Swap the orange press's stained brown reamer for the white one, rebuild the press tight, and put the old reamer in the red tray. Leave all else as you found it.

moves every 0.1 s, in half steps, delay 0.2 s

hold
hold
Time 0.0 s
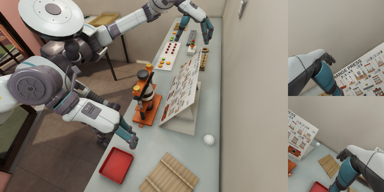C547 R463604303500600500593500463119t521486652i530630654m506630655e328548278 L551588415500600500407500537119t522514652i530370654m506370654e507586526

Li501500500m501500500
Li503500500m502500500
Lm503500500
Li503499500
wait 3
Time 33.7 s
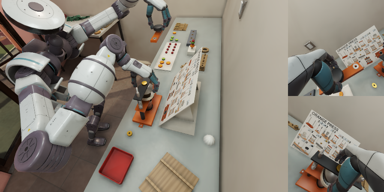C547 R487626379500600500593500464087t521505653i533612655m509611655e409603291 L514586460500600500407500536048t521477653i534410655m508410654e447586563

Rt500504500i500496500m500495500
Rt500504500i500496500m500495500
Rt500504500i500496500m500495500
Rt500504500i500496500m500495500
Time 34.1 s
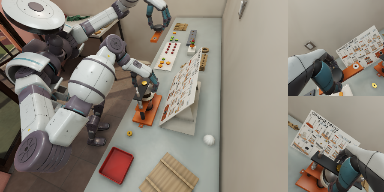C547 R487626379500600500593500464077t521509653i533607655m509605655e409603291 L514586460500600500407500536048t521477653i534410655m508410654e447586563

Rt500504500i500496500m500499500
Rt500499500i500496500
Ri500495500
Rt500505500i500498500m500496499
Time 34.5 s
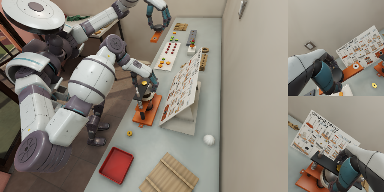C547 R487626379500600500593500464072t521510653i533601655m509603655e409603291 L514586460500600500407500536048t521477653i534410655m508410654e447586563

Rt501521498i500493499m500490498
Rt502534495i499487498m499484496
R498498499t502537494i499484498m499483496
R498484499t502537493i499481498m499480496
R500470500
R499456502t503537493
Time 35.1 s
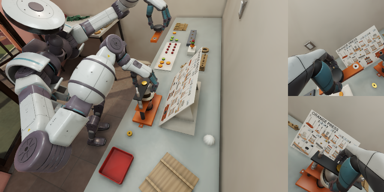C547 R487625379500600500593500464067t521514653i534601654m509601654e410603291 L514586460500600500407500536048t521477653i534410655m508410654e447586563

R498446501e509476506
R498428499e510466509
R499410498e506448508
R497404481e486434498 Li498515497m501512497e502500501
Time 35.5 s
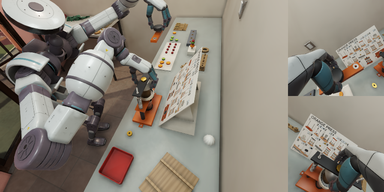C547 R487616379500600500593500464066t521514653i534600655m509601655e411598292 L514586460500600500407500536048t521477653i534410655m508410654e447586563

R493408457e472448488
R489432425e451478473
R487464401e434504460
R486488389e421514454
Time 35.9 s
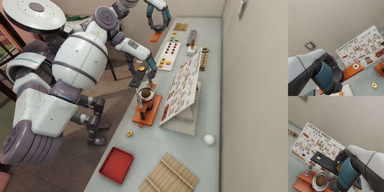C547 R487596373500600499593500464066t521514653i534600655m509601655e406588290 L514586460500600500407500536048t521477653i534409655m509409654e447585563

R487494387
R484498388
R484500390
R485506393
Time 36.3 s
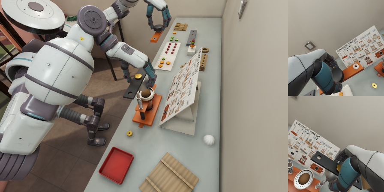C547 R484594349500600500593500464066t521514653i534600655m509601655e388592280 L514586460500600500407500536048t521477653i534409655m509409654e447585563

R487518395
R488550414
R491578440
R496598470
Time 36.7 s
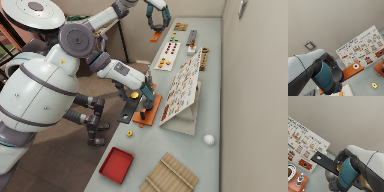C547 R481597326500600500593500464066t521514653i534600655m509601655e372597275 L514586460500600500407500536048t521477653i534409655m509409654e447585563

R498606491 L499496502t503471493
R500610500
R500610500
R498610499
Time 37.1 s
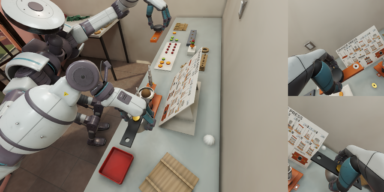C547 R481619321500600500593500464066t521514653i534600655m509601655e362602272 L514586460500600500407500536048t521477653i534409655m509409654e447585563

R498610499
R498608499
R498606499
R500594500
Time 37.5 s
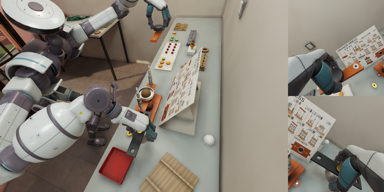C547 R481643320500600500593500464066t521514653i534600655m509601655e357606272 L514586460500600500407500536048t521477653i534409655m509409654e447585563

R499580502
R499558502
R498538499
R498524499
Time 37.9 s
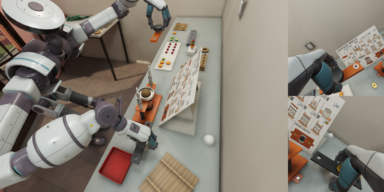C547 R481663320500600500593500464066t521514653i534600655m509601655e355608271 L514586460500600500407500536048t521477653i534409655m509409654e447585563

R498516499
R500508500
R500502500
hold
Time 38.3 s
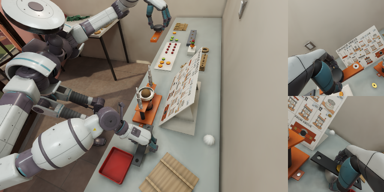C547 R481668320500600500593500464066t521514653i534600655m509601655e355609271 L514586460500600500407500536048t521477653i534409655m509409654e447585563

hold
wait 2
R500504500t501521498i498490499m500489498
R500510500t500502500i500499500m500499500e502494499
Rt500499500i500501500m500501500
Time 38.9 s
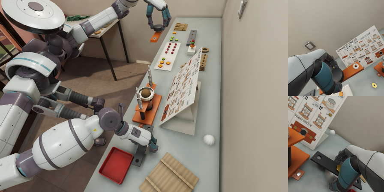C547 R481669320500600500593500464066t521514653i534600655m509601655e355609271 L514586460500600500407500536048t521477653i534409655m509409654e447585563

R498500499 Lt504471493
Rt500501500i500501500m500501500
Rt500499500i500501500m500501500
R500498500t500496500i500504500m500504500
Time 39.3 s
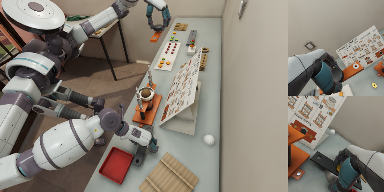C547 R481670320500600500593500464071t521511653i534602655m509603655e355608271 L514586460500600500407500536048t522477653i534409655m509409654e447585563

R500496500t500493500i500509500m500508500
R500486500t500491500i500511500m500511500
R498476499t500491500i500511500m500511500
R498470499t500492500i500508500m500509500
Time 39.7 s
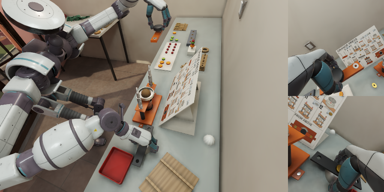C547 R481669320500600500593500464081t521507653i534608655m509608655e355608271 L514586460500600500407500536048t523477653i534409655m509410654e447585563

R500468500m500505500
R499460502
R500448500
R500434500
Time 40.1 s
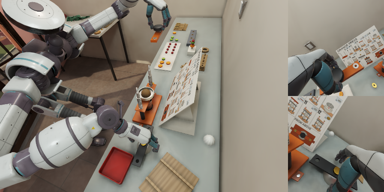C547 R481663320500600500593500464100t521498653i534618655m509618655e355607271 L514586460500600500407500536048t523477653i534409655m509410654e447585563

R500430500
R500454500
R500484500
hold
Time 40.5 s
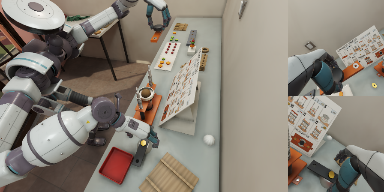C547 R481649320501600500593499464101t521497653i534618655m509619655e356606271 L514586460500600500407500536048t523477653i534409655m509410654e447585563

Lt501471493
hold
hold
Ri499500500
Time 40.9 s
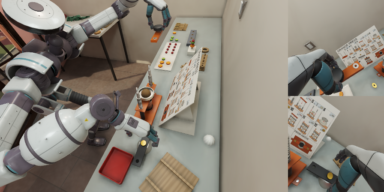C547 R481649320500600500593500464101t521497653i534618655m509619655e356606271 L514586460500600500407500536048t522477653i534409655m509410654e447585563

Rt500499500i498502500m500493499
Rt500496500i494506500m498467489
Rt500492499i492509499m498448468
Rt500491498i492508498m500449449
